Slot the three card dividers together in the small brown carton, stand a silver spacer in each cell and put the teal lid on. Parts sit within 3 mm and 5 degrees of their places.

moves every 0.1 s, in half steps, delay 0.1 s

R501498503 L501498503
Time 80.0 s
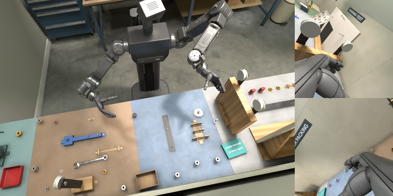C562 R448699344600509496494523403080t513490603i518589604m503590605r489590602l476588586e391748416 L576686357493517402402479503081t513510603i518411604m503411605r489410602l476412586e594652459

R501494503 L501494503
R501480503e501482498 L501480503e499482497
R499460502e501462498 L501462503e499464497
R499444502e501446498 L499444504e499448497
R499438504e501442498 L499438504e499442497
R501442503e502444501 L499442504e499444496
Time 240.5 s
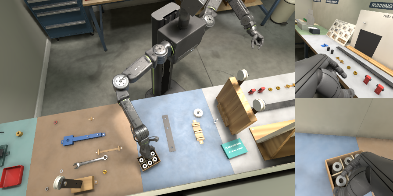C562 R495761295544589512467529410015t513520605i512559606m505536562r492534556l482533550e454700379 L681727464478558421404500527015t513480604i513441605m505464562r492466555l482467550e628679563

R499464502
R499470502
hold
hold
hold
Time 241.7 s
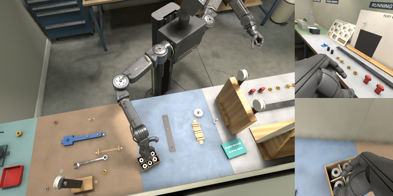C562 R495756293544589512468529410015t513520605i512559606m505536562r492534556l482533550e454699378 L681727464478558421404500527015t513480604i513441605m505464562r492466555l482467550e628679563

hold
hold
R500510500
R500520500
R500528500
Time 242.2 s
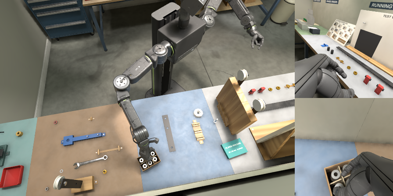C562 R495757292544589512467529410015t513520605i512559606m505536562r492534556l482533550e455699377 L681727464478558421404500527015t513480604i513441605m505464562r492466555l482467550e628679563

R500528500
R499522502
R499516502
hold
hold
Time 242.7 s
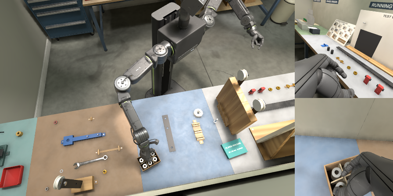C562 R495761291544589512468529410015t513520605i513558605m505536562r492534556l482533550e456700376 L681727464478558421404500527015t513480604i513441605m505464562r492466555l482467550e628679563

R502502501
R504502499
R508502501
R509502499i500501500
R508502501
R506500500i500502500
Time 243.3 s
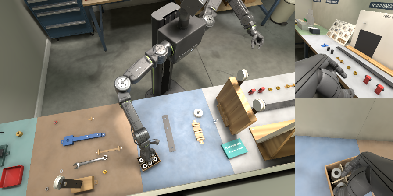C562 R496762291544589512467528410014t513520605i513557605m505536562r492534556l482533550e457700376 L681727464478558421404500527015t513480604i513441605m505464562r492466555l482467550e628679563

R504492501
R502482501i500503501
R502470501
R499462502i499500500
R499468502i500499500
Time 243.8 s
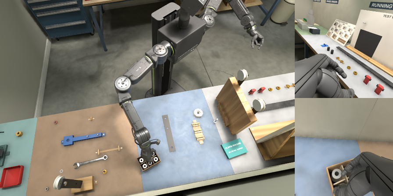C562 R497760291544589512467529410016t513520605i513560606m505537562r492534556l482533550e457700376 L681727464478558421404500527015t513480604i513441605m505464562r492466555l482467550e628679563

hold
Ri500499500
hold
hold
R489504513
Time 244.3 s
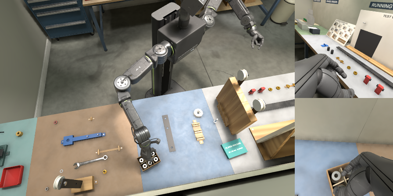C562 R497756291544589512467529410015t513520605i513559606m505537562r492534556l482533550e456699376 L681727464478558421404500527015t513480604i513441605m505464562r492466555l482467550e628679563

R480510523
R474518528
R475522526
R481524519
R488522511
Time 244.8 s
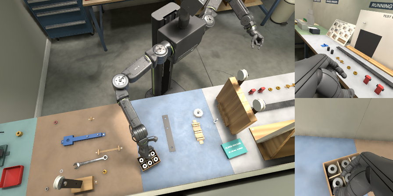C562 R493759295544589512467529410015t513520605i513559606m505537562r492534556l482533550e453699379 L681727464478558421404500527015t513480604i513441605m505464562r492466555l482467550e628679563

R494516505
R499510502
R499504502
R497502501
R494502500
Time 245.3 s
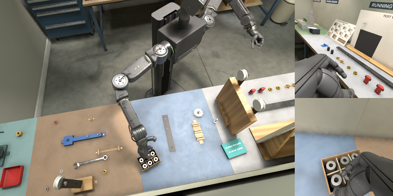C562 R493762295544589512468528410015t513520605i513558605m505537562r492534556l482533550e453699380 L681727464478558421404500527015t513480604i513441605m505464562r492466555l482467550e628679563

R492502499
R490500497
R490500497
R492500498i499502500
R494498498
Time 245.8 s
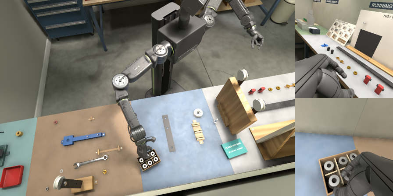C562 R491762295544589512468529410014t513520605i513557605m505537562r492534556l482533550e453699379 L681727464478558421404500527015t513480604i513441605m505464562r492466555l482467550e628679563

R496494501i499503500
R497486501
R497470501
R499460502
R499464502i500499500
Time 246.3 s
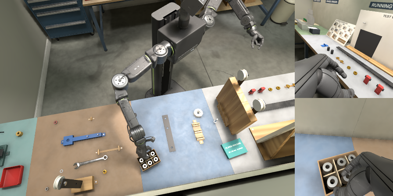C562 R491759294544589512467529410015t513520605i512560605m505537562r492534556l482533550e453699380 L681727464478558421404500527015t513480604i513441605m505464562r492466555l482467550e628679563

hold
hold
hold
hold
R489502503
R478508503498502499500
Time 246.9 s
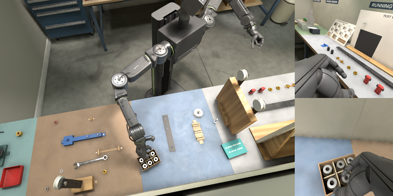C562 R491756294544589512467529410015t513520605i512559605m505537562r492534556l482533550e452699380 L681727464478558421404500527015t513480604i513441605m505464562r492466555l482467550e628679563

R463514505
R456518505
R463520503
R476522503
R489520503
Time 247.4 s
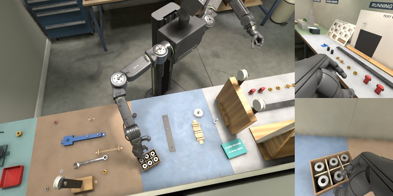C562 R484759295544589511467528410015t513520605i512559605m505537562r492534556l482533550e451699382 L681727464478558421404500527015t513480604i513441605m505464562r492466555l482467550e628679563

R497516503
hold
R502504501
R503502499
R505500497
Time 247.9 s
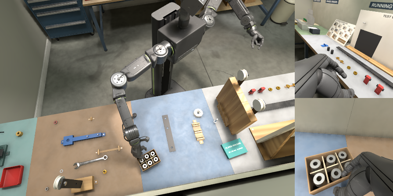C562 R483762295544589511467528410015t513520605i512559605m505537562r492534556l482533550e451699382 L681727464478558421404500527015t513480604i513441605m505464562r492466555l482467550e628679563

R505500497
R505498497
R505498497
R504496499
R502488501i501499500
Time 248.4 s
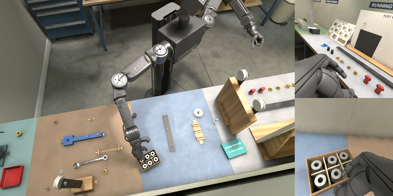C562 R484762294544589511467528410015t513520605i512559605m505537562r492534556l482533550e452699381 L681727464478558421404500527015t513480604i513441605m505464562r492466555l482467550e628679563

R500480500
R499468502
R499464502
R499470502i499500500
hold
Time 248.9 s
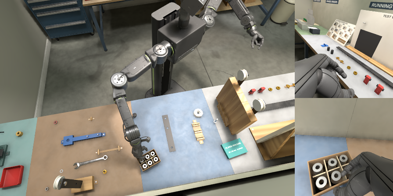C562 R484758294544589511467528410015t513520605i513558605m505537562r492534556l482533550e451699381 L681727464478558421404500527015t513480604i513441605m505464562r492466555l482467550e628679563

hold
hold
hold
R504502489
R509504473
R513508458
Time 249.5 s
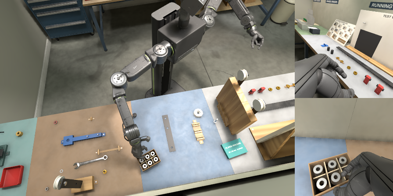C562 R484756294544589511467528410015t513520605i513558605m505537562r492534556l482533550e451699381 L681727464478558421404500527015t513480604i513441605m505464562r492466555l482467550e628679563

R516510450
R515512448500500500500
R513512452
R509516465
R506520481
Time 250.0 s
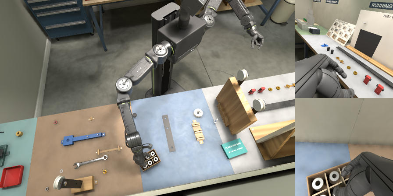C562 R487758284545589512467529410015t513520605i513558605m505537562r492534556l482533550e459700373 L681727464478558421404500527015t513480604i513441605m505464562r492466555l482467550e628679563

R502518494
R500512500
R499506502
hold
R496502501
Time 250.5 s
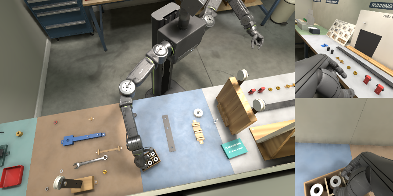C562 R488762281545589512467529410015t513520605i513558605m505537562r492534556l482533550e463702370 L681727464478558421404500527015t513480604i513441605m505464562r492466555l482467550e628679563

R493500502
R491500501i500501500
hold
R496494501
R497484501
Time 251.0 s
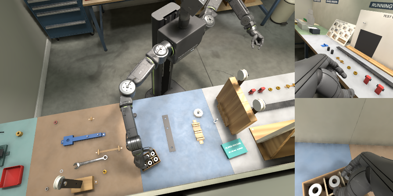C562 R487762281545589512467528410014t513520605i513557605m505537562r492534556l482533550e463702370 L681727464478558421404500527015t513480604i513441605m505464562r492466555l482467550e628679563

R497470501i499502500
R499460502
R499466502i499500500
Ri500499500
hold
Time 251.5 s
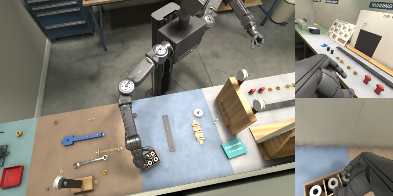C562 R487757281545589512467528410015t513520605i512559605m505537562r492534556l482533550e462701371 L681727464478558421404500527015t513480604i513441605m505464562r492466555l482467550e628679563

R499496502
hold
hold
R496498513
R490498524
R481498540
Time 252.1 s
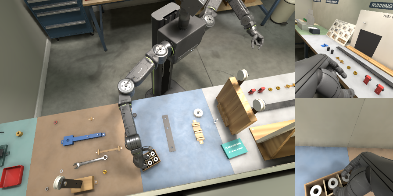C562 R487756282544589512467528410015t513520605i513558605m505537562r492534556l482533550e461700371 L681727464478558421404500527015t513480604i513441605m505464562r492466555l482467550e628679563

R476498549
R476498549
R482498543
R489498528
hold
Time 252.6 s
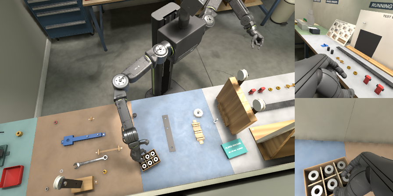C562 R483756290544589511467528410015t513520605i513558605m505537562r492534556l482533550e454699378 L681727464478558421404500527015t513480604i513441605m505464562r492466555l482467550e628679563

hold
hold
hold
R511502506
R522504509
R536508512
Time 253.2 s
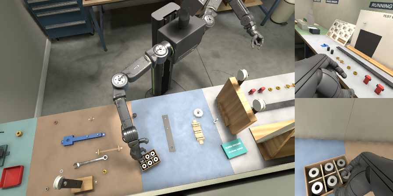C562 R483756292545589512467528410015t513520605i513558605m505537562r492534556l482533550e452699380 L681727464478558421404500527015t513480604i513441605m505464562r492466555l482467550e628679563

R544510514
R544514514
R538518512
R524520510
R513520506499500502500
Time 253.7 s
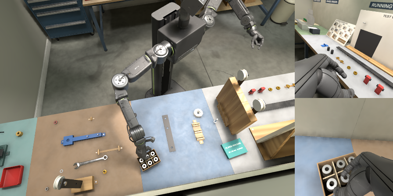C562 R491759294544589512467528410015t513520605i513558605m505537562r492534556l482533550e453699380 L681727464478558421404500527015t513480604i513441605m505464562r492466555l482467550e628679563

R503516503
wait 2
R497502501
hold
R495500503
R493500502i500501500
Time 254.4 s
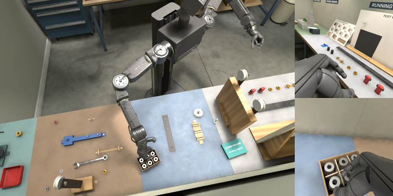C562 R492762294544589511467528410014t513520605i513558605m505537562r492534556l482533550e453699379 L681727464478558421404500527015t513480604i513441605m505464562r492466555l482467550e628679563

R493496502
R495490503
R497480501
R499468502
R499464502
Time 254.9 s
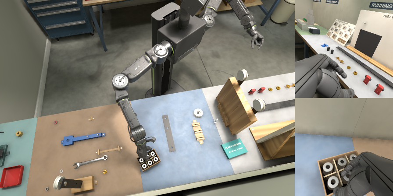C562 R491761294544589511467528410015t513520605i513558605m505537562r492534556l482533550e453699379 L681727464478558421404500527015t513480604i513441605m505464562r492466555l482467550e628679563

R501470503
hold
hold
hold
hold
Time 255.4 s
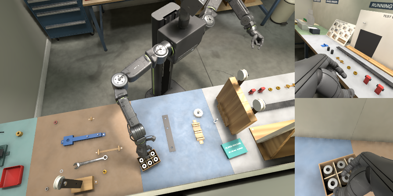C562 R491756294544589511467528410015t513520605i513558605m505537562r492534556l482533550e452698380 L681727464478558421404500527015t513480604i513441605m505464562r492466555l482467550e628679563

R504490501
R514482502498498499500
R537476501498494499500
R566476504496488499500
R599484504494484500500
R624494506492480499500
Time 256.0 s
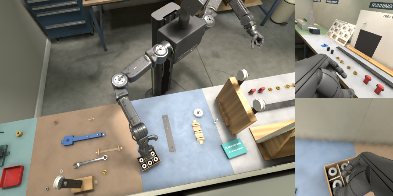C562 R496753294544589512469527409015t513520605i513558605m505537562r492534556l482533550e453698379 L681727464478558421404500527015t513480604i513441605m505464562r492466555l482467550e628679563

R641502507489478501500
R647508507490476499500
R651508508490476499500
R651508508490476499500
R653506509488476498500e571510449
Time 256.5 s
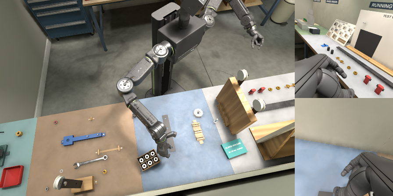C562 R523754295541590513483521404015t513520605i513558605m505537562r492534556l482533550e461701371 L681727464478558421404500527015t513480604i513441605m505464562r492466555l482467550e628679563

R651504508487476500500
R651500508487476500500
R651500508489476501500
R651500508490476499500
R651502508490476499500
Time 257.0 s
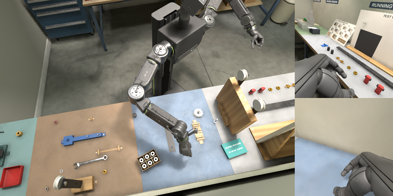C562 R553755296539591512500514401015t513520605i513558605m505537562r492534556l482533550e477703361 L681727464478558421404500527015t513480604i513441605m505464562r492466555l482467550e628679563

R651502508488476498500e612510466
R651502508488476498500e615508474
R649506508487476500500
R647512507487478500500
R637520506489478501500
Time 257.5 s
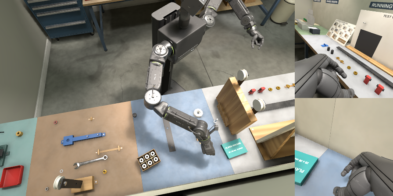C562 R584756297537592512517507402015t513520605i513558605m505537562r492534556l482533550e500705355 L681727464478558421404500527015t513480604i513441605m505464562r492466555l482467550e628679563

R624524506490480499500
R597524506492486499500
R568518503494490498500
R535510501
R515504500
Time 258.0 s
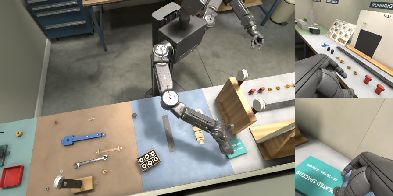C562 R608760299535593512529501404015t513520605i513558605m505537562r492534556l482533550e521709356 L682727464478558421404500527015t513480604i513441605m505464562r492466555l482467550e628679563

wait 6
R496500501
hold
hold
hold
hold
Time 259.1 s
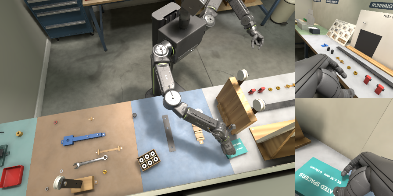C562 R610761298535593511530500405015t513520605i513558605m505537562r492534556l482533550e524710356 L681727464478558421404500527015t513480604i513441605m505464562r492466555l482467550e628679563

Rt500494501i499508500m500501504r500500501
Rt500478501i500526498m499510520r499501513l500499504
Rt499462494i502541491m498539534r497519535l499505524
Rt499459487i502542485m497566526r495554539l495534538
Rt500468483i503528487m499565509r496575519l490566522
Ri504514491r500561499l492568498
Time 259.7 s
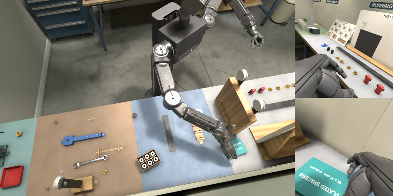C562 R610761298535593511530500405080t512481599i514601596m503582599r488563596l480546583e524710356 L682727464478558421404500527015t513480604i513441605m505464562r492466555l482467550e628679563

Rr502532490l495542485
Rr502510494l501514489
Rt500502503i501497503m500498503r501498503l503498502
R500504500t500508507i500491507m500491507r500490508l503497503
R504512501t500510508i500493506m500493505r500494505l501499501
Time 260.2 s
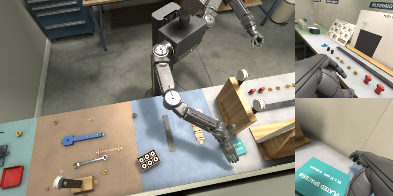C562 R610761298535593511530500405080t512470591i518608591m503609593r489608590l475601575e524710356 L681727464478558421404500527015t513480604i513441605m505464562r492466555l482467550e628679563

R511524504t500504503i500499501m500499500r500496503l500499501
R516534503t500497498i500498501m500498501r500498501l500499501
R516538503498502499500t500498499i500495503m500496503r500496502l500496504
R515538505t500501501m500496504
R511532504m500496503
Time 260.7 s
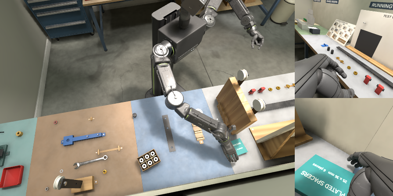C562 R613767299536593511530500405080t512475595i518600597m503601598r489600596l476598578e527713357 L682727464478558421404500527015t513480604i513441605m505464562r492466555l482467550e628679563

R510526503t500504502
R505518504t500503502i500501500m500499500
R503514503t500503501i500498501m500498501
Rt501500500i500500501m501500500
Rt500501500i500499500
